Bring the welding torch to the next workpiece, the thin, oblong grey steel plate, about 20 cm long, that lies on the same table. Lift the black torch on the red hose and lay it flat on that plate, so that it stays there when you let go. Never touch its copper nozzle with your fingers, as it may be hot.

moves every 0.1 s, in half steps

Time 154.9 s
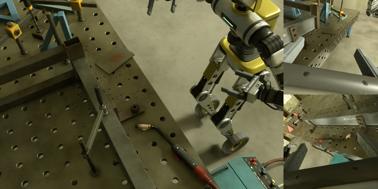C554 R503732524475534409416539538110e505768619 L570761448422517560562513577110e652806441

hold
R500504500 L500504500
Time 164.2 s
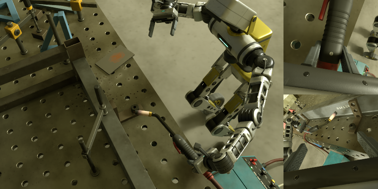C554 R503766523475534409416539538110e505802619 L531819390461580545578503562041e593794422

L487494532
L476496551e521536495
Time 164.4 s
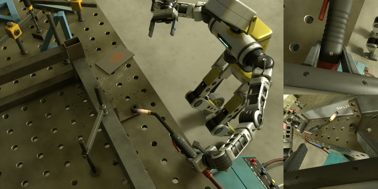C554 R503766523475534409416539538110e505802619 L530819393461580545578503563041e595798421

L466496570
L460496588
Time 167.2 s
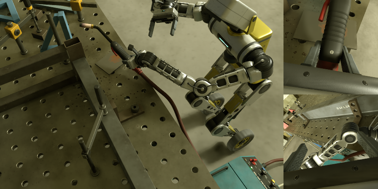C554 R503766524475534409416539538110e505801620 L456823541442559556571503570041e550812482

L468532568
L479538540e496490542
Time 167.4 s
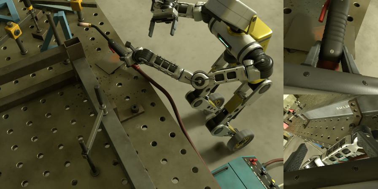C554 R503766524475534409416539538110e505801619 L452826549442559557571503570041e549810491

L490532519e499496513
L495522505
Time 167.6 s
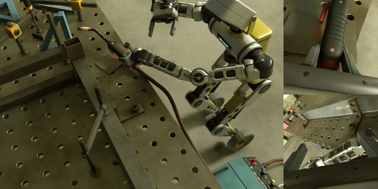C554 R503766524475534409416539538110e505801619 L451831551442558557571503570041e549809493

L499518502
L500510502
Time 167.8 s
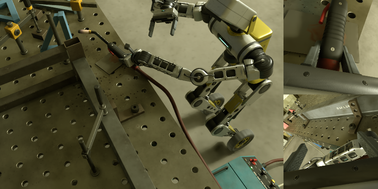C554 R503766524475534409416539538110e505801620 L450833552442558557571503570041e549810493

hold
hold
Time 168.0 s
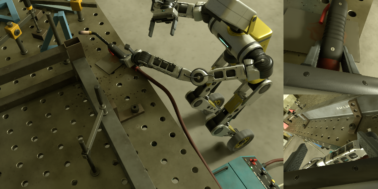C554 R503766524475534409416539538110e505801620 L451834552442559556571503570041e549810493

hold
hold
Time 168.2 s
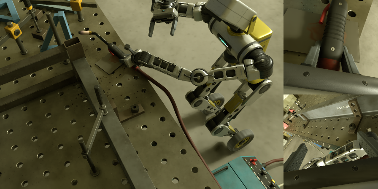C554 R503766524475534409416539538110e505801620 L451834552442559556571503570041e549810493

hold
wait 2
L499498502503500503516
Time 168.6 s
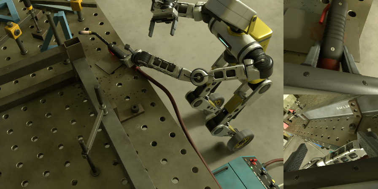C554 R503766524475534409416539538110e505801620 L451834551442559556571503570041e549810493

hold
hold
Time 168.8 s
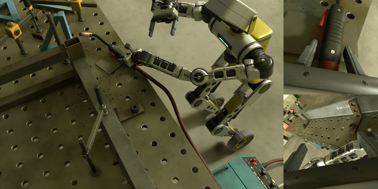C554 R504766524475534409416539538110e505801620 L451832552441557557571504570057e549810494

hold
L501502496
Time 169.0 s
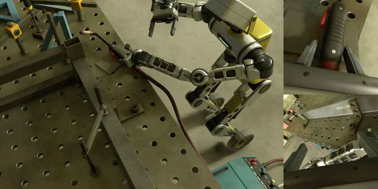C554 R503766524475534409416539538110e505801620 L451833552441557557571504570057e549810493

L503492495e499498486
L506482492e497494478
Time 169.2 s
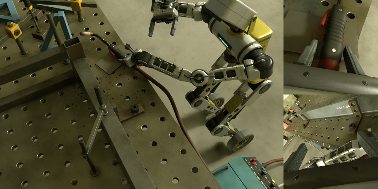C554 R503766524475534409416539538110e505802620 L451832551441557557571504570057e549810492

L508470492
L513458484500500498512
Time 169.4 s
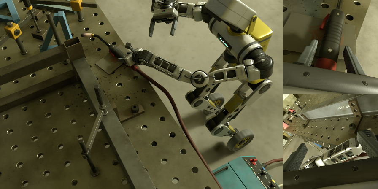C554 R503766524475534409416539538110e505801620 L452828550441557557571503570058e549809489

L517446471497500497500
L520444449492500494514
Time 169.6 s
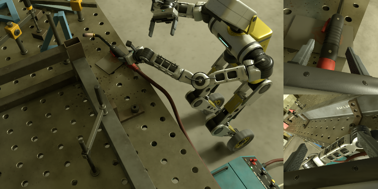C554 R503766524475534409416539538110e505801620 L454822546442559556571503570082e549808486

L524452430484500485500
L524464422481500480513
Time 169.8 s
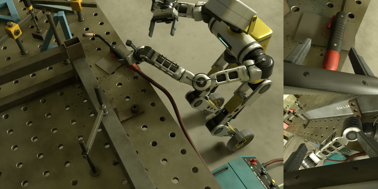C554 R503766524475534409416539538110e505802620 L457817538445566552571504570095e549804481

L521470427481500480500
L518476440483500484514
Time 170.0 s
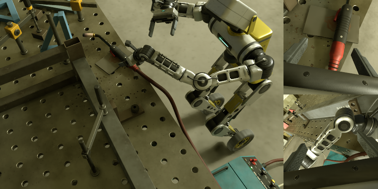C554 R503766524475534409416539538110e505802620 L459814531450573547571504570109e549800478

L513482455489500488500
L508490473494500493500
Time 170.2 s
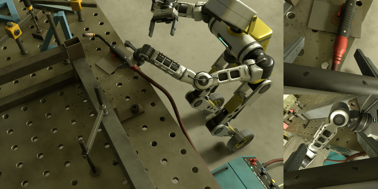C554 R503766524475534409416539538110e505802620 L460813527453576545571504570110e549797477

L503496487
hold
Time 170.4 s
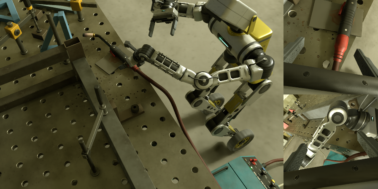C554 R503766524475534409416539538110e505801620 L460812526453576544571503570110e549796476

hold
hold
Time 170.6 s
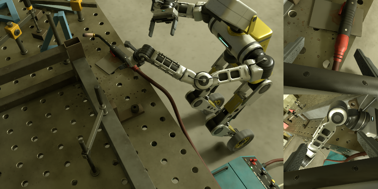C554 R503766524475534409416539538110e505801620 L460812526453576544571503570110e549796476

hold
hold
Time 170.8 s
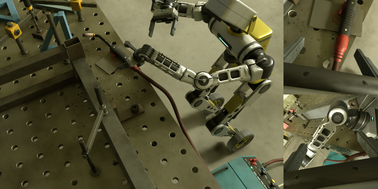C554 R503766524475534409416539538110e505801620 L460812526453576544571503570110e549796476

hold
hold
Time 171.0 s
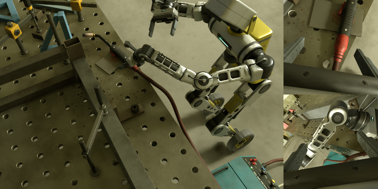C554 R503766524475534409416539538110e505801620 L460812526453576544571503570110e549796476

hold
hold
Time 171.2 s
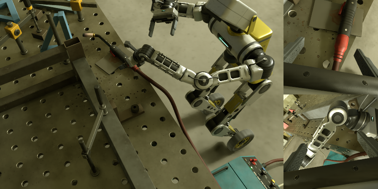C554 R503766524475534409416539538110e505801620 L460812526453576544571503570110e549796476

done
